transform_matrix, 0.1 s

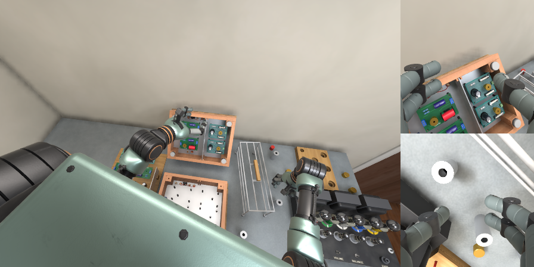R 474 -217 906, 0 -1 -100, 39 92 -1, 39, tips 0 -29 145, 12 28 147, -12 28 147. L 472 220 1192, 90 -20 -38, -25 -96 -10, 59, tips 0 39 146, 12 -37 147, -12 -37 147. Base. Camera 117 32 1681, 50 24 -83, 43 -90 0
right matrix: -0.922 0.387 -0.002 0.474 0.387 0.922 -0.006 -0.217 0.000 -0.006 -1.000 0.906; gripper: 0.039; thumb: 0.000 -0.029 0.145; index: 0.012 0.028 0.147; middle: -0.012 0.028 0.147
left matrix: 0.344 -0.250 0.905 0.472 -0.185 -0.963 -0.196 0.220 0.920 -0.100 -0.378 1.192; gripper: 0.059; thumb: 0.000 0.039 0.146; index: 0.012 -0.037 0.147; middle: -0.012 -0.037 0.147
base: 0.000 0.000 0.000

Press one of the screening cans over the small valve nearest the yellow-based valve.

right matrix: -0.897 0.443 0.001 0.460 0.443 0.897 0.005 -0.224 0.002 0.005 -1.000 0.909; gripper: 0.040; middle: -0.012 0.027 0.146
left matrix: 0.345 -0.250 0.905 0.472 -0.186 -0.963 -0.195 0.220 0.920 -0.101 -0.379 1.192; index: 0.012 -0.038 0.147; middle: -0.012 -0.038 0.147
